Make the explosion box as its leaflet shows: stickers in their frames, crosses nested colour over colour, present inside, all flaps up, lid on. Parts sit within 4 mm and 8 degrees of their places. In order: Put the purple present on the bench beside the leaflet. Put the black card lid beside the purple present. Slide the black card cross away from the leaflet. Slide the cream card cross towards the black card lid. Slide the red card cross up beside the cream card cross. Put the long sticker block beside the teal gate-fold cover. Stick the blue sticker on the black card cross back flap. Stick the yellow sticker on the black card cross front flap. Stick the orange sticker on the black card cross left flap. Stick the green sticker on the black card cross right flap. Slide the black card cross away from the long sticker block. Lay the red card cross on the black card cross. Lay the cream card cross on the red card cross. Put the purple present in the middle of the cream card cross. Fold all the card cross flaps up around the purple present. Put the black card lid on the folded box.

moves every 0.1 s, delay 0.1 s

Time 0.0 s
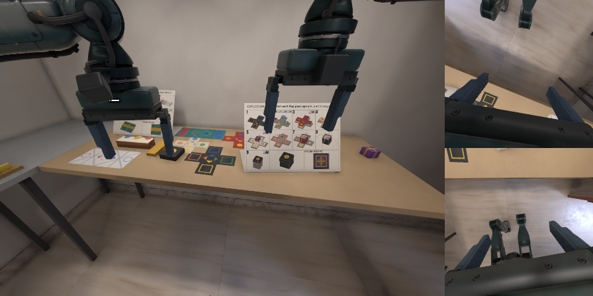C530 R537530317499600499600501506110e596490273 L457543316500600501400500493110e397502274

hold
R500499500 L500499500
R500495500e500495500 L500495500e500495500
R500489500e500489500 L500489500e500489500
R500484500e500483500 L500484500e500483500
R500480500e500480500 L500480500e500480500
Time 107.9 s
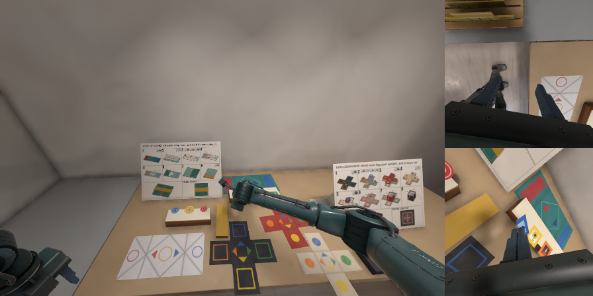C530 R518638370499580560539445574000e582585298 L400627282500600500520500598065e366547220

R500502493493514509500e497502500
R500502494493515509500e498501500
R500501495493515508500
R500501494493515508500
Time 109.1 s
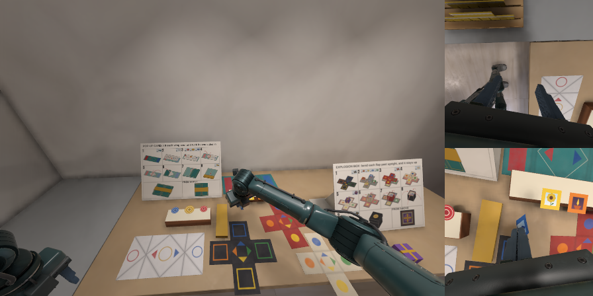C530 R519640361500595530593489535000e576589297 L400627282500600500520500598065e366547220

R500501493493516504500
R500501493493517504500
R501502494493517503500
R500501494494517502500
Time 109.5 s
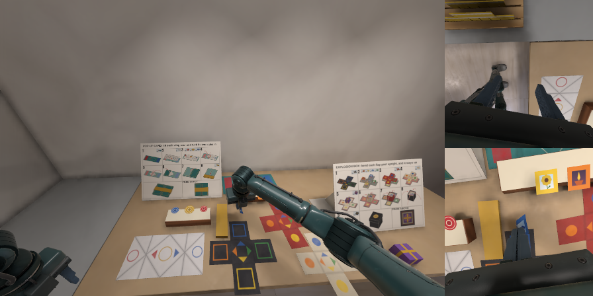C530 R519640359500598519599498511000e573591297 L400627282500600500520500598065e366547220

R500501493494517502500
R500501493493516502500
R500501494493516502500e494499502
R500501494493517501500e495499502
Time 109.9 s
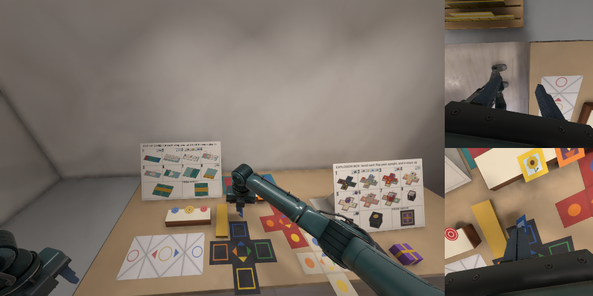C530 R519641356500600509599501485000e570592297 L400627282500600500520500598065e366547220

R501501493493517500500e494500501
R500501493493517500500
R500501494493517499500
R500501494493517499500
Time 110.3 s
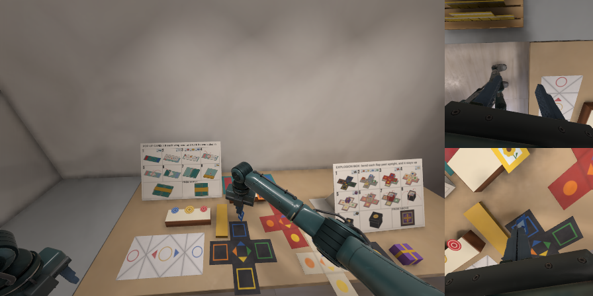C530 R519641353500600498592499460000e567592298 L400627282500600500520500598065e366547220

R500501494494517499500
R500502493494517498500
R501501493493517497500
R500501494493517497500
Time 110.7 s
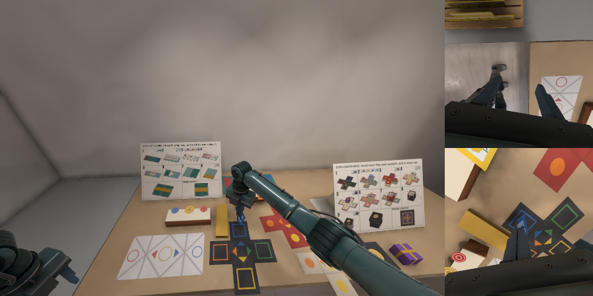C530 R519642350501599487578492438000e564592298 L400627282500600500520500598065e366547220

R500501494494517497500
R500501493494516496500
R500501493493516496500
R501501494493516496500
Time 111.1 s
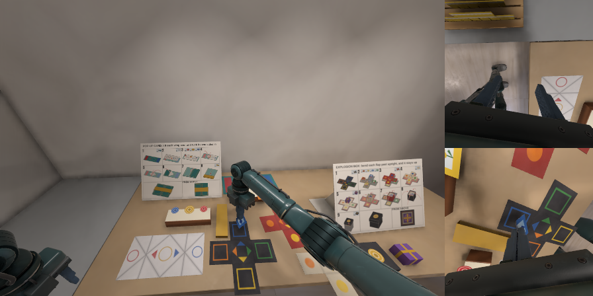C530 R519643347501597477559481422000e560592298 L400627282500600500520500598065e366547220

R501502494493516495500
R500502494494516494500
R500502494494516494500
R500503493493516494500
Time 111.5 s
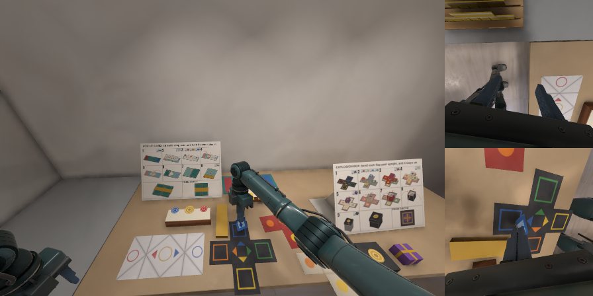C530 R519643344501594466536468412000e557592298 L400627282500600500520500598065e366547220

R501503493493516493500
R501503494494516493500
R500503495494514493500
R500502497496508495500
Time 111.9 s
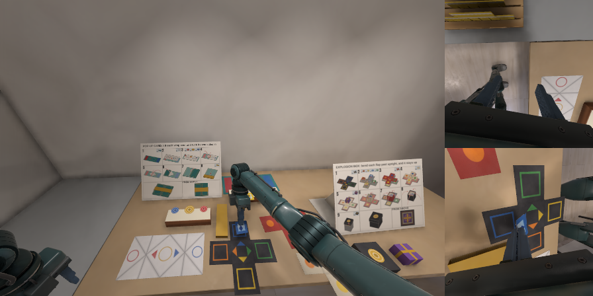C530 R519645341501590456510456411000e553591299 L400627282500600500520500598065e366547220

hold
hold
R499510499499500501500
R499519498498501501500
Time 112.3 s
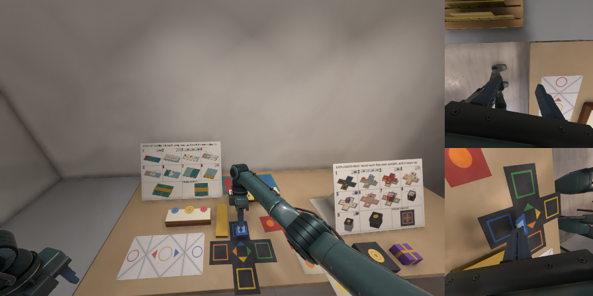C530 R519645340501588453502453412000e551590300 L400627282500600500520500598065e366547220

R499517501
R499511506502500500500
R499509509507500500500
R500508509512500500500
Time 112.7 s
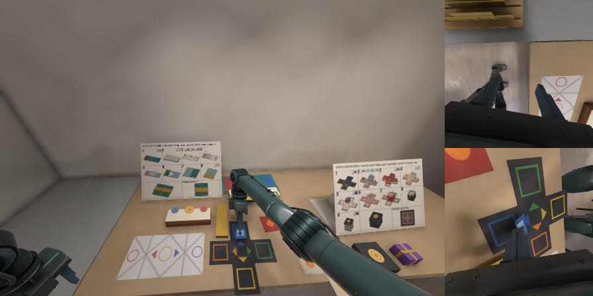C530 R519652341500588452501452412000e548588300 L400627282500600500520500598065e366547220

R500506507514500500500e522518489
R499505505515500501500e523519487
R499505504516500501500e521519484
R500504503516500501500
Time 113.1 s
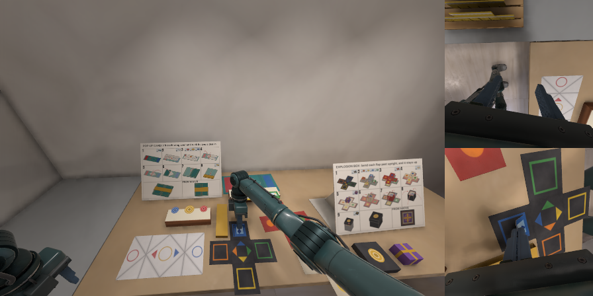C530 R519654344500596471501471404000e555595296 L400626282500600500520500598065e366547220

R500504503516500500500
R499504503515500500500
R499503501509500501500
hold
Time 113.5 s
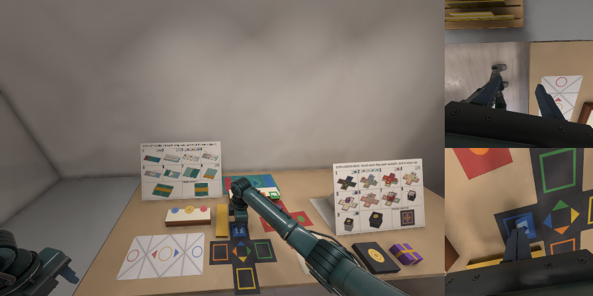C530 R519656346500600495501495400000e563602289 L400627282500600500520500598065e366547220

hold
hold
R500503500
R500506500
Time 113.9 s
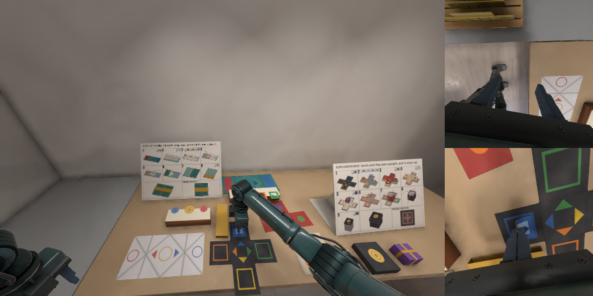C530 R519657346499600497501497400000e564603288 L400627282500600500520500598065e366547220

R500508500
R500507501500500499518
R500507502
R500506503
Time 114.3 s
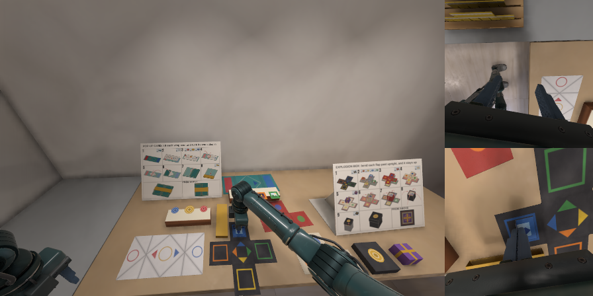C530 R519659346500600497501497400004e563603288 L400627282500600500520500598065e366547220

R500504504
R500505504
hold
R501505501
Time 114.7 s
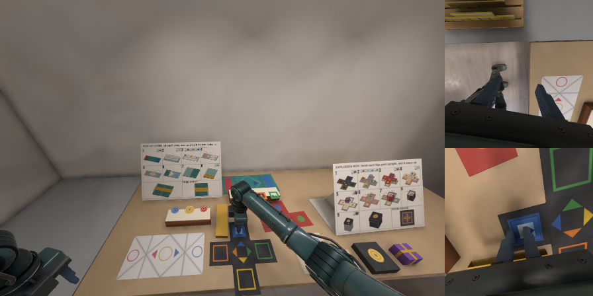C530 R518659348500600497501497400017e562602289 L400627282500600500520500598065e366547220

hold
hold
R501501500
R500494500500499500500
R500478501500496500500
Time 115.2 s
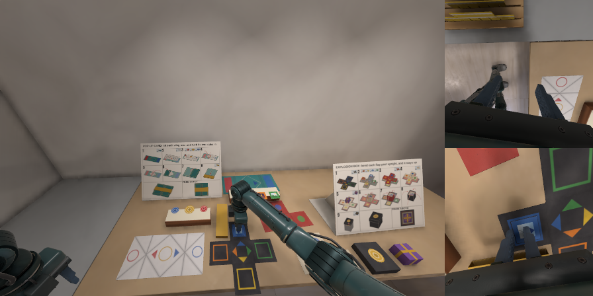C530 R519659348500600497501497400018e562602289 L400627282500600500520500598065e366547220

R501464502502493500504
R502468504503489500500
R503479505504485500500
R503486505504482500500e512493505
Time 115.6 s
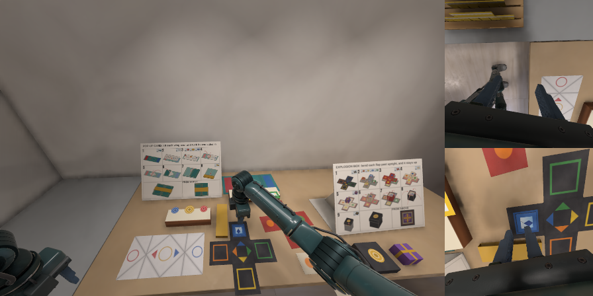C530 R519647349500600501515501401022e565600291 L400627282500600500520500598065e366547220

R504489505504482499500e512493504
R503492505505483499500e510495503
R503494505505482499500
R503495505504482499500
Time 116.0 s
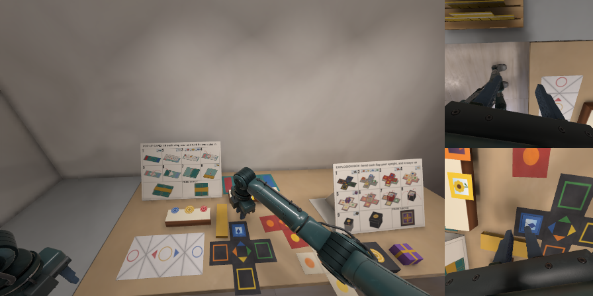C530 R520642351500600508541508409022e570598292 L400627282500600500520500598065e366547220

R503496505504483499500
R503497505505483498500
R503498505505483497500
R503498505505483497500
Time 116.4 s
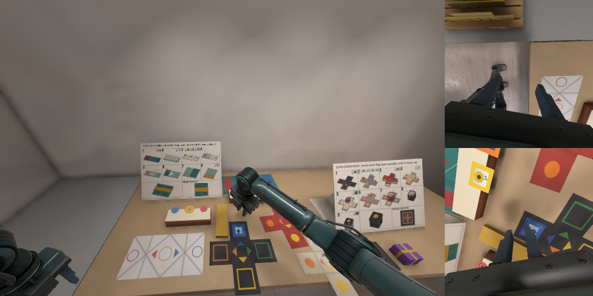C530 R522640354499599516564513424022e574596293 L400627282500600500520500598065e366547220

R504498505505483497500
R504498505504483497500
R503499504504483497500
R503499505505483496500
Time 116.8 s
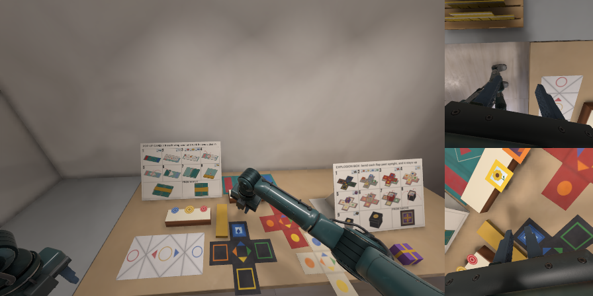C530 R523639356499597522582514445022e577595293 L400627282500600500520500598065e366547220

R503498505505483496500
R503499505505483495500
R503499505505483495500
R503499505505483495500
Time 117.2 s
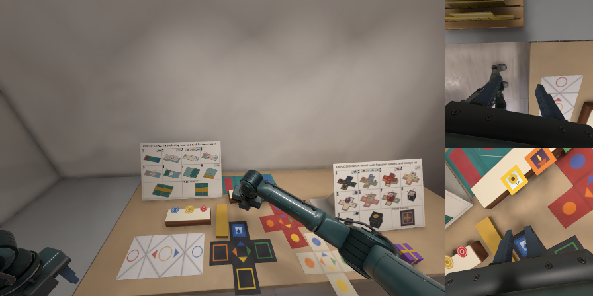C530 R525639358499595530595511470022e581593293 L400627282500600500520500598065e366547220

R504499505505484495500e510493501
R503500505505484494500
R503500505505484494500
R503500505505484494500
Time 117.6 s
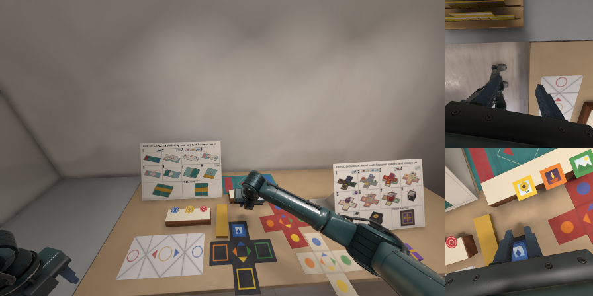C530 R526638360498593537600504495022e585590293 L400627282500600500520500598065e366547220

R504499505505484494500
R504499505505484493500
R503500505505484492500
R503500505505484492500
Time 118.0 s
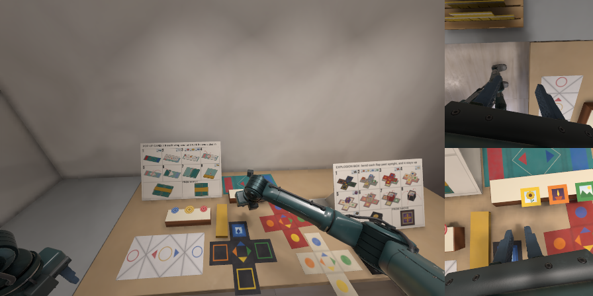C530 R527638362498590543598493520022e588589293 L400627282500600500520500598065e366547220

R503500505505484493500
R503500505505485492500
R503500505505485492500
R503500505505485491500
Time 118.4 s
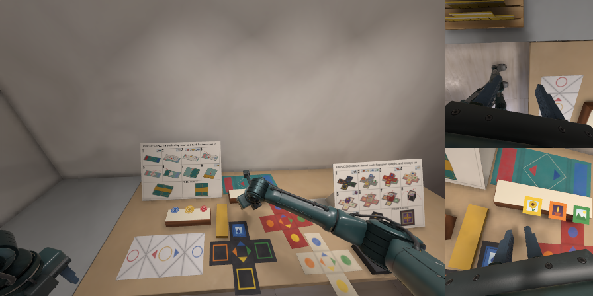C530 R529638364497587550589479541022e590587293 L400627282500600500520500598065e366547220

R504500505505485491500
R503500505506485491500
R503500505506486491500e506493501
R503501504505486490500
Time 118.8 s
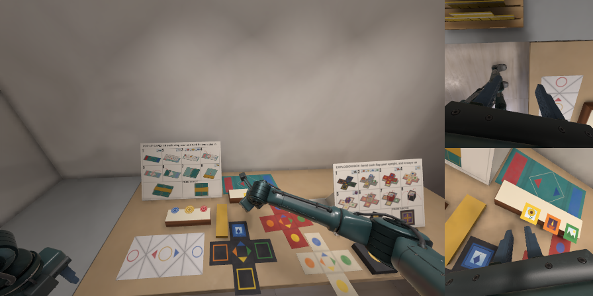C530 R530638367497583556573463558022e592585293 L400627282500600500520500598065e366547220

R503500505505486490500
R503501504505486490500
R504501505505486490500
R504501505505486489500
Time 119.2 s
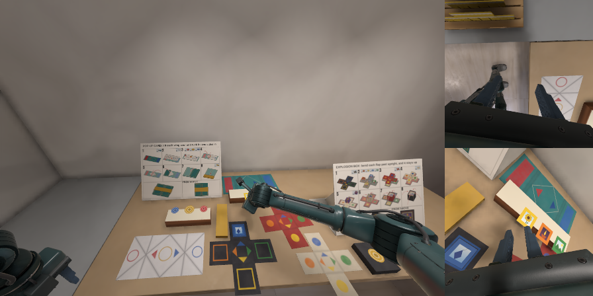C530 R532639369496578562552449568022e594582294 L400627282500600500520500598065e366547220

R503501505506487489500
R503502504506487489500
R503503504505487488500
R503502505505487488500
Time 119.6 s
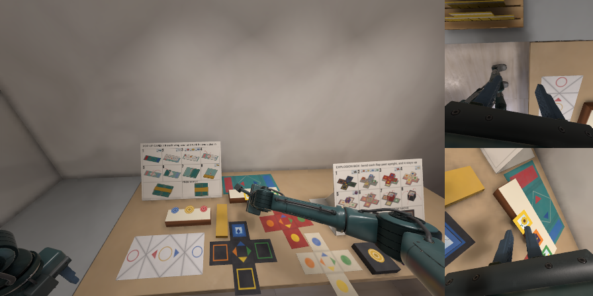C530 R533639371496573568527436571022e596581294 L400627282500600500520500598065e366547220

R503503505506488488500
R504504505506488488500
R504504504505489489500
R502502503503493493500
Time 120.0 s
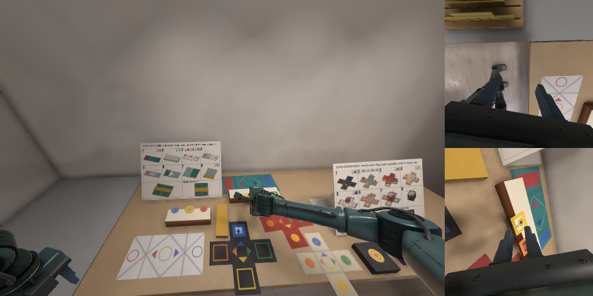C530 R534641373496568573501427568022e596579294 L400627282500600500520500598065e366547220

R500501501
hold
hold
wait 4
R500511506
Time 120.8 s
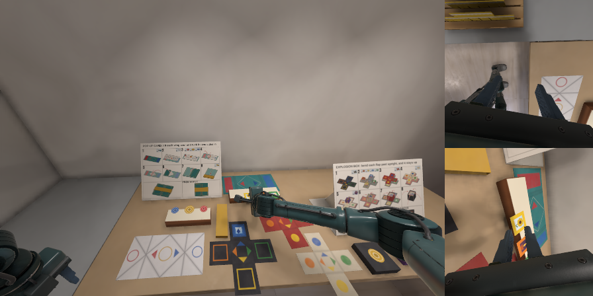C530 R535641373496567574495426567022e596579294 L400627282500600500520500598065e366547220

R500521511
R500519512e489505504
R500510511e491501504
R499504510e493500503
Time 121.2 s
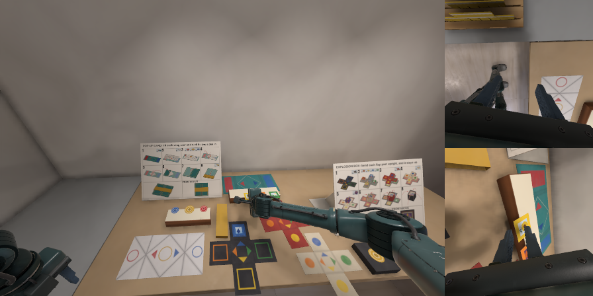C530 R535648378496567574496426567022e592581295 L400626282500600500520500598065e366547220

R499503507e495500502
Re498500501
R500499500501500500478
R500498498
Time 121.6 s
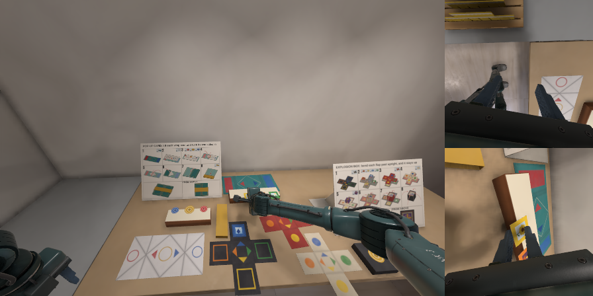C530 R534649380495567574496426567022e590582296 L400627282500600500520500598065e366547220

R501498497
hold
R500500500500500499500
R500501500500500492500
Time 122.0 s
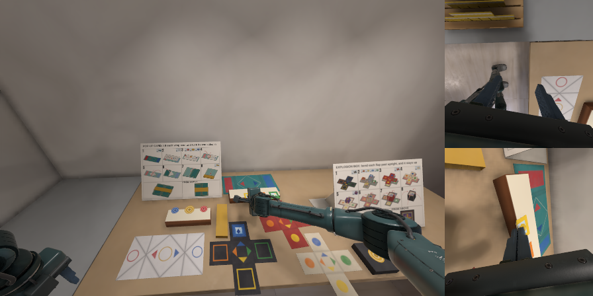C530 R534649379495567574496425566000e591582296 L400627282500600500520500598065e366547220

R500501500501500486500
R500501500501499489500
R500500500
R500498500499499500500
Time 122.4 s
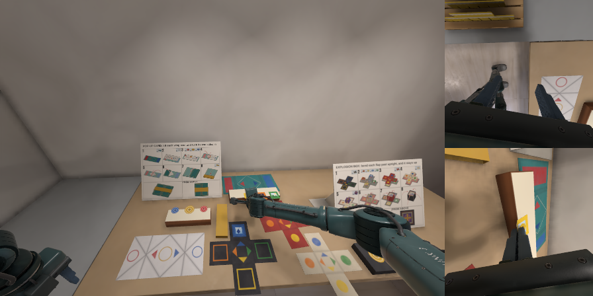C530 R535649379504566575486426566001e588582298 L400627282500600500520500598065e366547220

R500494500499500503500
R500491500500500504500
R499491500500499503500
R499494500
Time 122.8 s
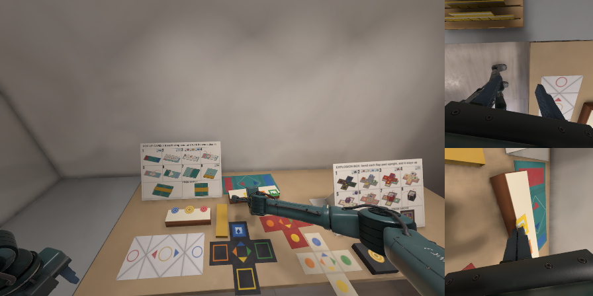C530 R534647379500567574491426567000e589581297 L400627282500600500520500598065e366547220

R500497500
hold
hold
R501502499501500500500
R501505499501499502500
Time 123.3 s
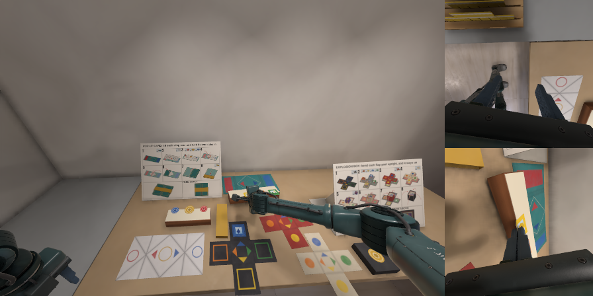C530 R534646379499567574491426567000e590580297 L400627282500600500520500598065e366547220

R501506500501499503500
R501506501500500505500
R501505501499500510500
R501503501499500514500
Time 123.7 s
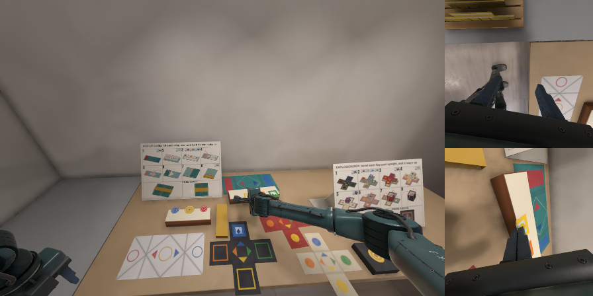C530 R535648379495567574495425566000e591582296 L400627282500600500520500598065e366547220

R501501500499500511500
R502501500500500504500
R501501500501501496500
R501501500501501489500
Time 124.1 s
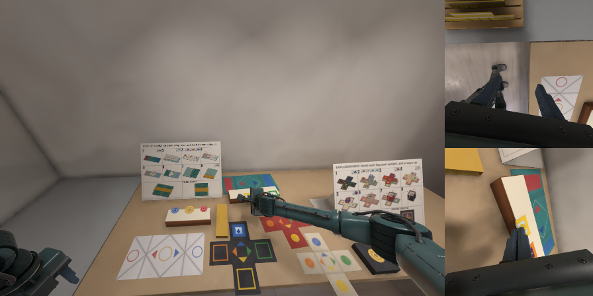C530 R535649380488566575502425566001e594582294 L400627282500600500520500598065e366547220

R500500499501501486500e488497509
R500500500501501485500
R499500500501501485500
R499499500501500485500
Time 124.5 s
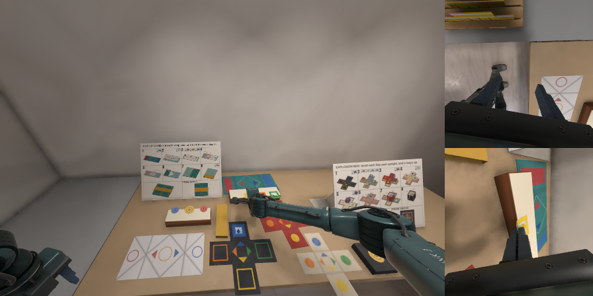C530 R535649379502566575487425565001e589582297 L400627282500600500520500598065e366547220

R499499500500499490500
R499499500
R499497499500499502500
R499494499500499506500
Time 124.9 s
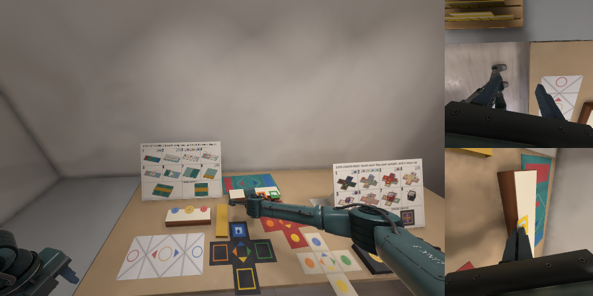C530 R535649379509565575480427565002e585582299 L400627282500600500520500598065e366547220

R500492499500499508500
R501492500499500507500
R500494500500500504500
hold
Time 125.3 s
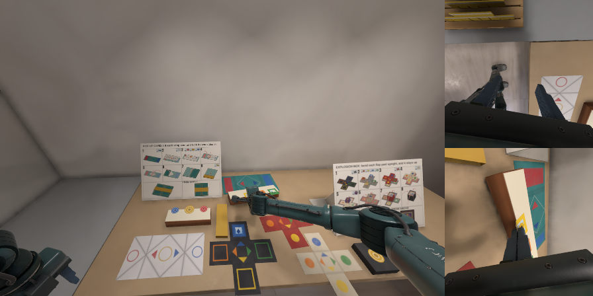C530 R535646379501566575489426566000e590581297 L400627282500600500520500598065e366547220

R500499499500500500500
hold
R500499500500500501500
hold
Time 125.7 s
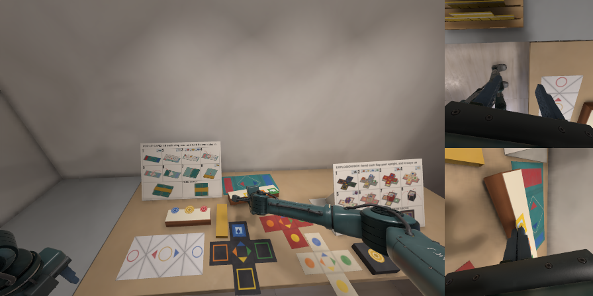C530 R535645379500566575489426566000e590580297 L400627282500600500520500598065e366547220

hold
R500503500500501503500
R499506500499501506500
R499508500499500506500
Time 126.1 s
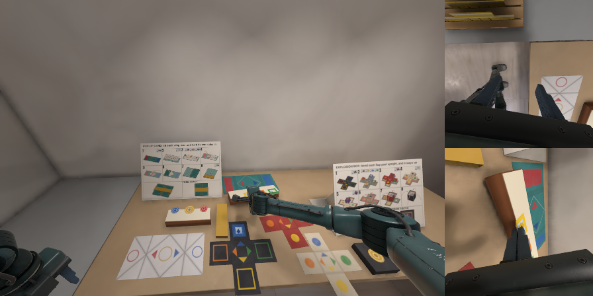C530 R535646379499566575491425566000e590581297 L400627282500600500520500598065e366547220

R500507500499500505500
R500504500500500497500
R500502500501500489500
R499500500502500485500
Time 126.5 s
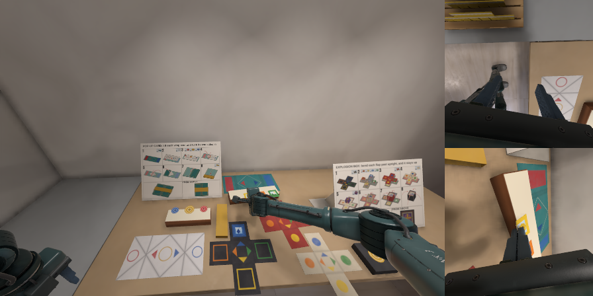C530 R535649380500567574491426566000e589582296 L400627282500600500520500598065e366547220

R499501500501500484500e484498509
R499500500500499490500
R499500500500499497500
R500501499500499505500
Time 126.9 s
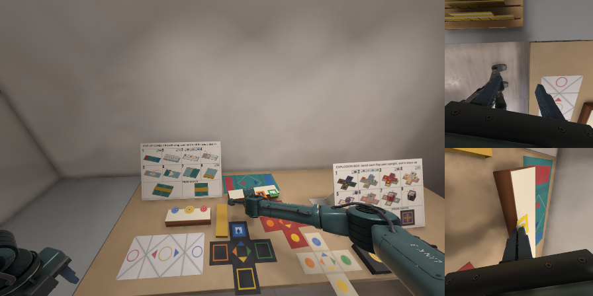C530 R535649380511565575480428566001e584582299 L400627282500600500520500598065e366547220

R500501499500499512500
R501502499499499514500
R500501499499499515500
R500501499499500517500
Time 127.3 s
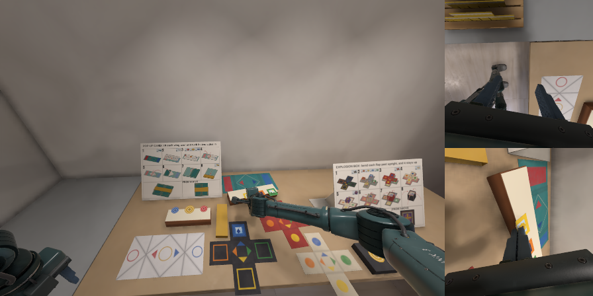C530 R535649380498566575492425566001e589582297 L400626282500600500520500598065e366547220

R501501499498500517500
R501501499497500517500
R501502499497501516500
R501501500499501510500
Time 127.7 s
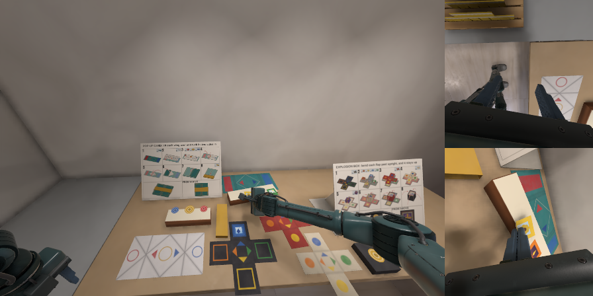C530 R535649379482565573510427568000e595583293 L400627282500600500520500598065e366547220

R500499501500500503500
R500498501500500495500
R500496501501500489500
R499494500502500486500
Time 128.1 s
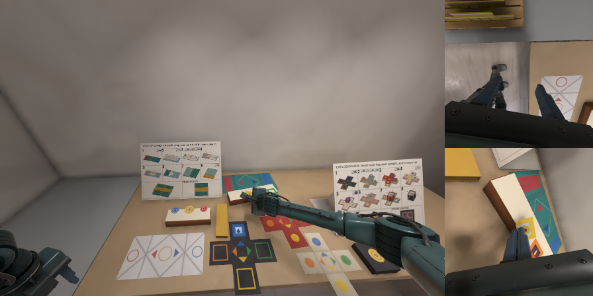C530 R535648380482566573511427568000e596583292 L400626282500600500520500598065e366547220

R499494500501500486500e490493510
R500494500501500486500e490492511
R501495501501500487500
R500497500500500492500
